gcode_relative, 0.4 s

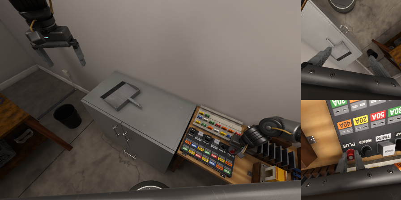R 333 -487 44, 0 0 -100, 55 83 0, 21. L 552 288 508, 0 0 -100, 0 100 0, 110. Base. Camera 126 -4 806, 62 -3 -79, -5 -100 0

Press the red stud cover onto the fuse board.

T1 G91 G1 X0.6 Y-0.1 Z0.0 A0.0 B-0.1 C0.0 S35.6
